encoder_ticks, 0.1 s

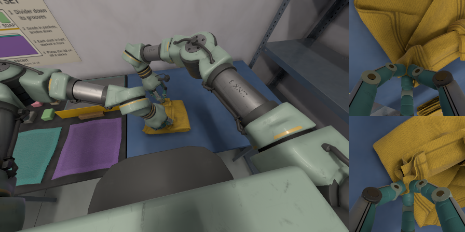R joints 95 -6 -119 50 -110 117 74, 548 -45 70, -20 -37 -91, -49 84 -23, 2, tips 0 -9 148, 8 5 148, -6 6 147. L joints 92 21 -106 125 -136 70 96, 403 -36 71, 20 -37 -91, 98 8 18, 3, tips 0 9 147, 9 -5 147, -8 -4 147. Torso joints 328. Base. Head -12 54. Camera 98 -13 552, 57 -12 -82, -20 -98 0
3125,1975,695,2614,792,3380,2894,2,0,-9,148,8,5,148,-6,6,147,3096,2281,844,3472,497,2846,3138,3,0,9,147,9,-5,147,-8,-4,147,328,0,0,2048,1916,2667

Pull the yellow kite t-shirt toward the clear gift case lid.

3107,1927,656,2548,780,3406,2863,36,0,21,128,-25,-15,118,25,-14,118,3059,2320,846,3479,468,2806,3139,34,0,-19,128,-23,14,118,25,15,118,328,0,0,2048,1915,2667
